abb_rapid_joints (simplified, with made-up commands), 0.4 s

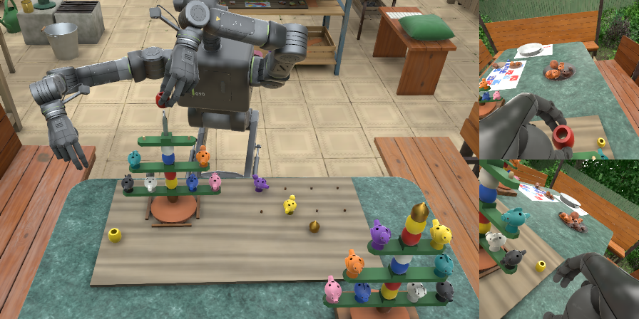R joints 95 62 -61 89 99 -67 -3, 595 -293 185, 6 24 -97, 85 50 17, 45, tips 15 17 124, 24 76 125, 6 77 125, -10 40 66, -22 39 60. L joints 145 14 -92 74 91 -82 98, 576 -28 415, 21 -45 -87, -90 -43 0, 28, tips 15 -26 124, 24 -69 125, 6 -68 125, -10 -42 56, -22 -42 51. Torso joints 154. Base. Camera 1520 297 999, -77 -10 -63, -14 99 2
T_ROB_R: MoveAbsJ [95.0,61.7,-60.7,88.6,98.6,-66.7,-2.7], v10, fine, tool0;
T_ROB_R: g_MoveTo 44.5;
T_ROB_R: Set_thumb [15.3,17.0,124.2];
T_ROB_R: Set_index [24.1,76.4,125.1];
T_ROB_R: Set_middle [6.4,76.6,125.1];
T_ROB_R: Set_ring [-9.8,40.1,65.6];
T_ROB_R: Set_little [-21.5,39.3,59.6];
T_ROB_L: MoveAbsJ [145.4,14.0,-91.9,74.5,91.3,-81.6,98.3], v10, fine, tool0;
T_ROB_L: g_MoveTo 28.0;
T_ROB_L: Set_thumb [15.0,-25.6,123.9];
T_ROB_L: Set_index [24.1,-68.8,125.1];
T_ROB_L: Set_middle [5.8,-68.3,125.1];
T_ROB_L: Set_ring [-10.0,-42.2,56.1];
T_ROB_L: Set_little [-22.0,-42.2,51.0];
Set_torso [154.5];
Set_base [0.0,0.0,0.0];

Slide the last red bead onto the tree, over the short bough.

T_ROB_R: Set_thumb [15.4,16.9,124.2];
T_ROB_R: Set_index [24.1,76.5,125.1];
T_ROB_R: Set_middle [6.5,76.7,125.1];
T_ROB_R: Set_ring [-9.8,40.1,65.7];
T_ROB_R: Set_little [-21.3,39.4,59.6];
T_ROB_L: MoveAbsJ [144.4,12.9,-92.8,74.5,91.1,-83.0,97.3], v40, fine, tool0;
T_ROB_L: g_MoveTo 13.5;
T_ROB_L: Set_thumb [16.9,-45.2,117.9];
T_ROB_L: Set_index [22.6,-58.2,122.3];
T_ROB_L: Set_middle [5.5,-58.0,121.1];
T_ROB_L: Set_ring [-10.5,-41.7,56.8];
T_ROB_L: Set_little [-21.6,-42.2,50.8];
